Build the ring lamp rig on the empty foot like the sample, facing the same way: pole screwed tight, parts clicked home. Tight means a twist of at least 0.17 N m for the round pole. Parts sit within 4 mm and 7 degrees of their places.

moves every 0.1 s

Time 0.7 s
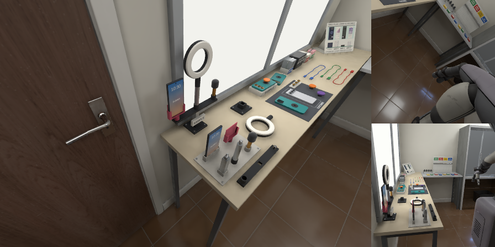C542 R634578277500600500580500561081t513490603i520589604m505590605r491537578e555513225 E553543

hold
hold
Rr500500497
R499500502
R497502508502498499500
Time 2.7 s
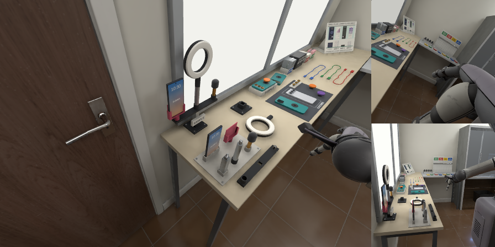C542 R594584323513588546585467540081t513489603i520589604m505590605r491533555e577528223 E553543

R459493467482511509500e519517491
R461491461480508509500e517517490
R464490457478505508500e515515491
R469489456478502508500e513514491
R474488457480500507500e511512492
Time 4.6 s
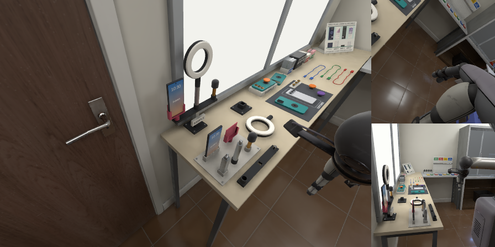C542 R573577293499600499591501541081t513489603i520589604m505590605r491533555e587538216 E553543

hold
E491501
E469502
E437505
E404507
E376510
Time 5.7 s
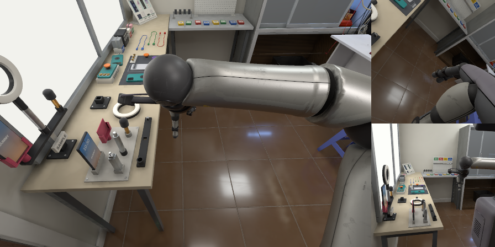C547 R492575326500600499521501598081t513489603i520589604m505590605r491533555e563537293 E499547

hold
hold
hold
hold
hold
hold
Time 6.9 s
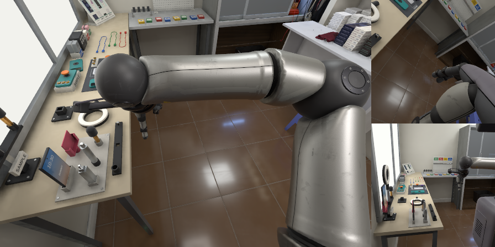C547 R478575324500600499505501600081t513489603i520589604m505590605r491533555e553536302 E490548

B508481525
B509477531
B511473536
B513470541
B515467546
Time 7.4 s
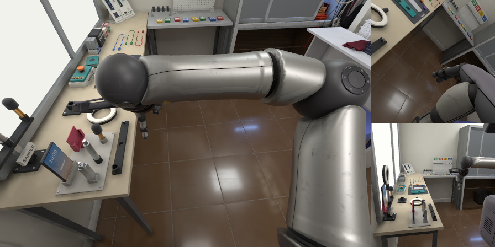C547 R478575324500600499505501600081t513489603i520589604m505590605r491533555e553536302 E490548

B516463550
B517460555
B519457559
B521454563
B522452566
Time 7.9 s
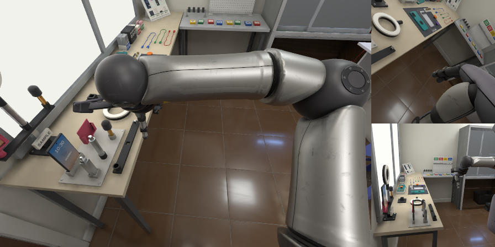C547 R478575324500600499505501600081t513489603i520589604m505590605r491533555e553536302 E490548

B523450570
B525447573
B526445575
B526443578
B527442580
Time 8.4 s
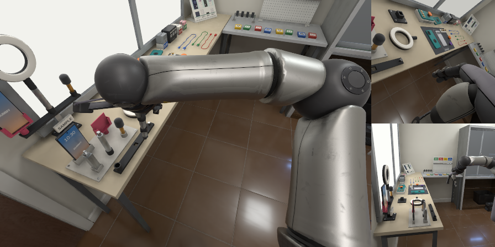C547 R478575324500600499505501600081t513489603i520589604m505590605r491533555e552536302 E490548

B528441582
B529440584
B529439585
B529438586
B530438586
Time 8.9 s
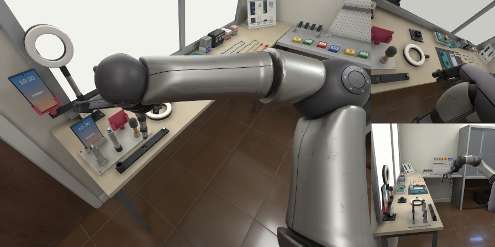C547 R478575324500600499505501600081t513489603i520589604m505590605r491533555e552536302 E490548

B530438586
B530438586
B529439585
B529439584
B528440583
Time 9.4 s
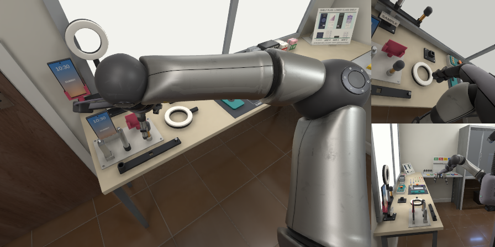C547 R478575324500600499505501600081t513489603i520589604m505590605r491533555e552536302 E490548

B528441581
B527443579
B526445577
B525447575
B524448571
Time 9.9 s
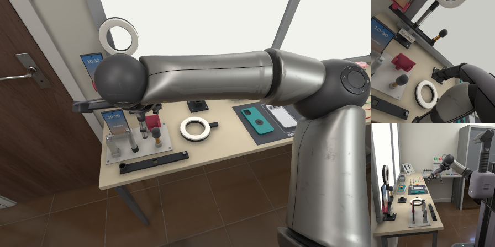C547 R478575324500600499505501600081t513489603i520589604m505590605r491533555e552536302 E490548

B522450568
B521453565
B520456561
B519459556
B517462552
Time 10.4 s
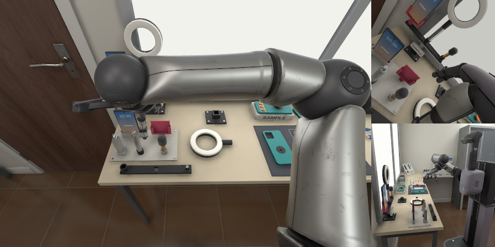C547 R478575324500600499505501600081t513489603i520589604m505590605r491533555e552536302 E490548

B515465548
B513468544
B512472539
B510476533
B509479528
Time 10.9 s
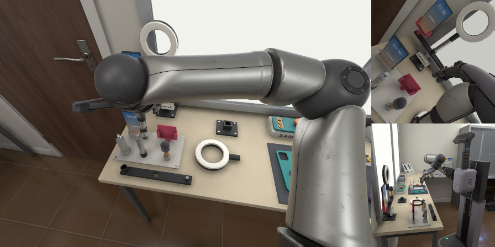C547 R478575324500600499505501600081t513489603i520589604m505590605r491533555e552536302 E490548

B507483523
B505487518
B503491512
B502495506
hold
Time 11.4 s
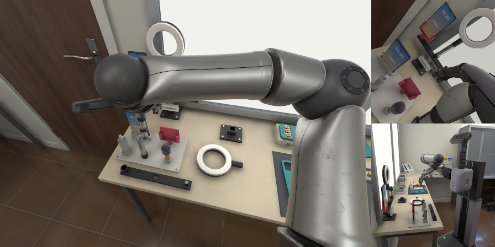C547 R478575324500600499505501600081t513489603i520589604m505590605r491533555e552536302 E490548

hold
R490507503500501500500t500503501i500495501m500497500
R480515507500503500500t500511501i500486501m500488500
R466525513500505500500t500511501i500486501m500488500
R456532517501507500500t500513500i500489500m500488500
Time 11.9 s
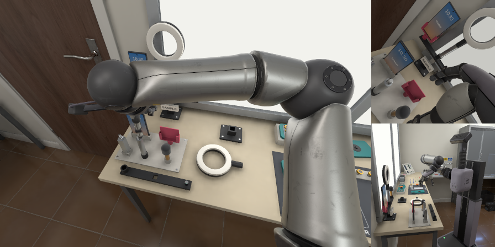C547 R472579326500600499508501600068t513498605i520577606m505580605r491533555e546537304 E490548

R451536519501507500500t500510500i500490500m500488500
R450537520501508500500t500511500i500496500m500489500
R450538520501507500500t500507500i500496500m500495500
R452537519501507500500t500501500i500500499
R462536514501505501500t500509499i500494499m500496499r500501499
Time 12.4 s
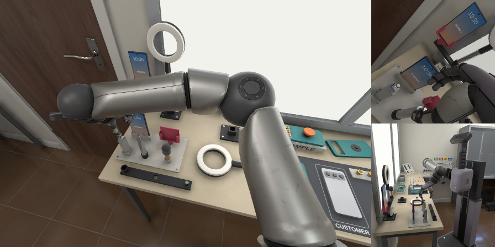C547 R452595335501600499519501598046t513511605i520568605m505568605r491533555e523545306 E490548

R475532509501504501500t500501500i500498500m500498500r500501500
R489521504t500511499i500494500m500494499r500500499
R496510502t500498500i500501500m500501500r500500501
hold
Ri500503500
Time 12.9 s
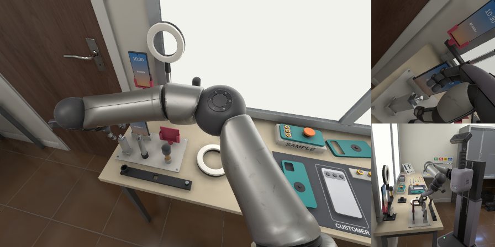C547 R446604338500600500522500597038t513515604i520565605m505566605r491534555e516550305 E490548

hold
hold
R501507500t500505500i500495500m500496500
R501515501
R501523501t500505500m500496500
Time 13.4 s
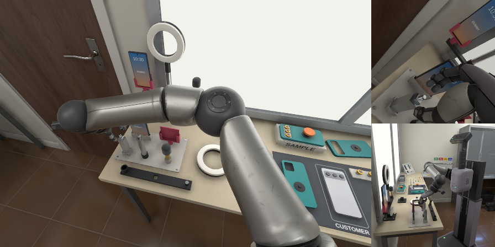C547 R446607338500600500522500597034t513516604i520562605m505563605r491534556e516551306 E490548

R500526501t500504500i500496500m500496500
R500526500t500504500i500496500m500496500
R500523499i500496500m500496500
R500515499t500504500i500496500m500496500
Rt500504500i500496500m500496500
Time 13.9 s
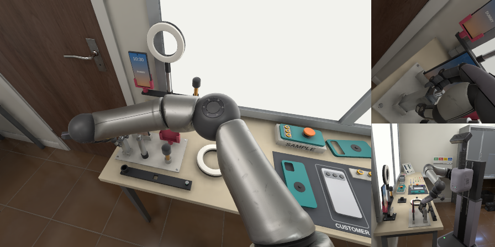C547 R446616338500600500522500597024t513521604i520557605m505558605r491534556e515555307 E490548

R500502499t500504500i500496500m500496500
Rt500504500i500496500m500496500
Rt500504500i500496500m500496500
Rt500499500i500501500m500498500
Rt500505498i500498499r500500499
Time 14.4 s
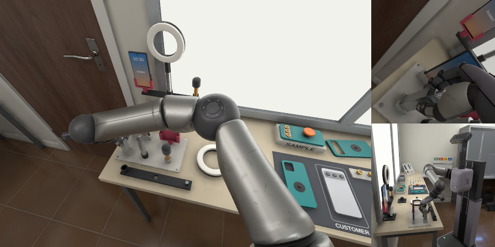C547 R446616338500600500522500597019t513523605i520554605m505554605r491534556e515556307 E490548

Rt501511497i499496499m500497499r500500497
Rt501515495i499494498m500495497
Ri499494498
R500493499t501513496i499493498m500494497r500500498e501501501
R500482499r500500498
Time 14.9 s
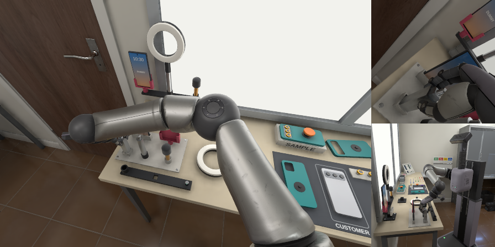C547 R446616338500600500522500597016t513526604i520554605m505554605r491534552e515556307 E490548

R500471500r500500498
R501463500r500500498
R502458499
R504455498r500501498
R508453497500500499500
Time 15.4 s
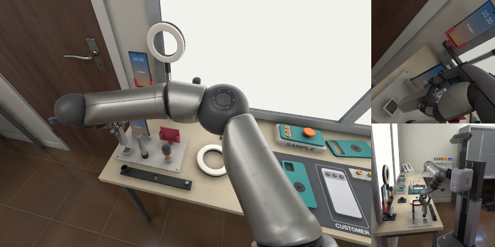C547 R447600338500600500522500597016t513526604i520554605m506554605r491535549e517549306 E490548

R514453497
R523456497m499493498r500501498
R533460495
R544470495
R553482493
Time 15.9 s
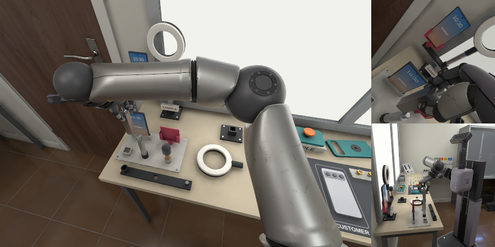C547 R459583337500600500522500597016t513526604i520554605m505554605r491536547e528540305 E490548

R559495494500501500500
R563504494e563503500
R564509497e564509498
R565511501
R565512506
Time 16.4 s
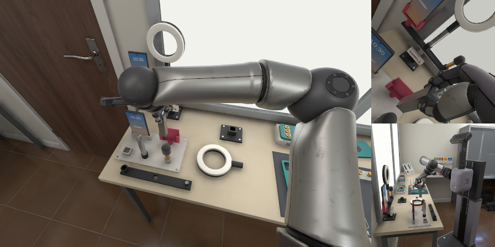C547 R486586336500600500523500597016t513526604i520554605m505554605r491536547e554541304 E490548

R564512510
R563511514
R562511518
R561510522
R560510525e543523477
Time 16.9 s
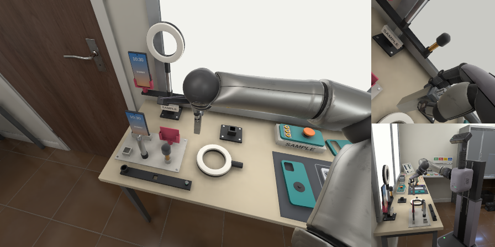C547 R513591344500600500523500597016t513526604i520554605m505554605r491536547e578548296 E490548

R559510526e538524477
R558510528
R556511528
R554513527
R550516525t500512497
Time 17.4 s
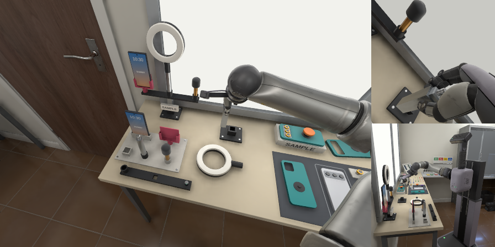C547 R537596356500600500523500597016t513526604i520554605m505554605r491536547e591557287 E490548

R544521522
R534525517
R523528511
R512523506
R505514502
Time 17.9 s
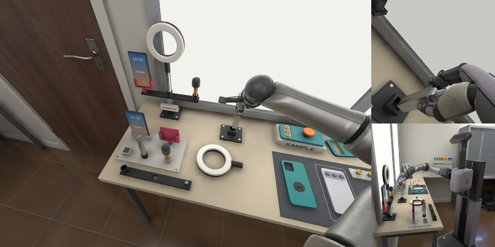C547 R549606362500600500523500597016t512525604i520553605m505553605r491536547e596562283 E490548

hold
hold
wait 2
R498500500
R496500500501500501500
R495501500
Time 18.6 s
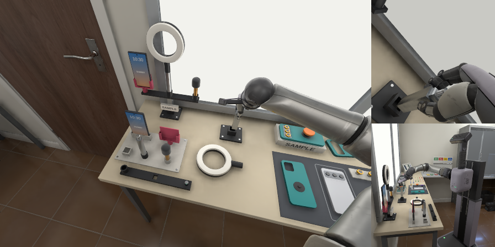C547 R549607362500600500523500597016t512525604i520553605m505553605r491536547e596562283 E490548

R495501500501500501500
R497502500
R498503500
R499504500
R499505499
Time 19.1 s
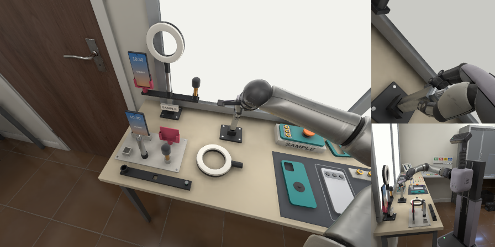C547 R548609362499600501523499597016t512525604i520553605m505553605r491536547e596563283 E490548

R499505499
R499506499
R499506499
R499506499
R499506500
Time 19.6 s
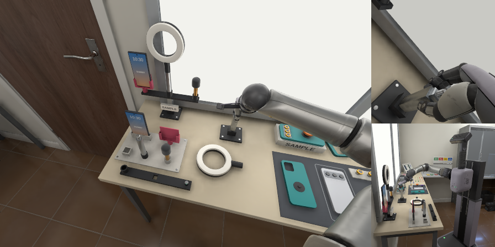C547 R548612362499600501523499597016t512525604i520553605m505553605r491536547e596563283 E490548

R500506500
R500506500
R499506499
R499506499
R499505499
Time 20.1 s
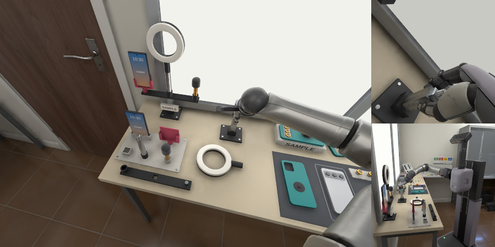C547 R548615362499600501523499597016t512525604i520553605m505553605r491536547e596564284 E490548

R499504499
R499504499
R499504499
R499506499
R499499500
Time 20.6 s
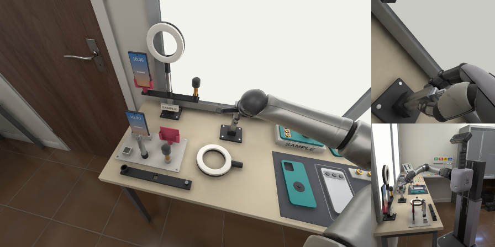C547 R548616362499600502523499597015t512525604i519553605m505553605r491536547e596564284 E490548

hold
hold
hold
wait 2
Rt502518494i499491497m500491496
R500500500t504532485i498484494m500485492r500500501
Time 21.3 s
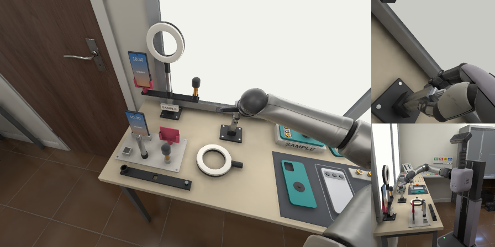C547 R548615362499600501523499597015t512526604i520553605m505553605r491536547e595564284 E490548

R500504500t507543472i497477489m499478487
R500508499
R499512499t507543472i497476489m498477487r500500499
R499515499
R500518500i497475488
